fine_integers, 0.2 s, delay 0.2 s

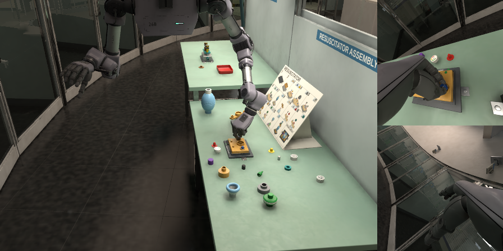R 450 -343 473, 69 -31 -65, 71 12 69, 96, tips 15 -12 123, 26 105 124, 5 106 125, -16 106 122, -40 102 103. L 114 349 54, -13 4 -99, -51 86 10, 3, tips 15 -36 124, 21 -56 126, 5 -51 124, -12 -43 56, -28 -40 51. Base. Camera 1662 25 916, -89 4 -45, 5 100 -2
44981,-34304,47274,16424,16301,3806,9600,1501,-1206,12306,2592,10543,12444,500,10634,12532,-1610,10619,12174,-3972,10202,10318,11440,34919,5428,8091,-29157,-1084,265,1452,-3579,12438,2116,-5577,12647,500,-5111,12421,-1179,-4311,5585,-2773,-4008,5107,0,0,0

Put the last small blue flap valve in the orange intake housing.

44981,-34317,47274,16423,16303,3805,9600,1499,-1201,12307,2591,10539,12445,500,10631,12533,-1610,10615,12175,-3972,10200,10320,11417,34895,5193,8103,-29497,514,0,1735,-4754,12044,2016,-4383,12178,500,-5062,12404,-1171,-4319,5587,-2739,-3967,5126,4,3,0
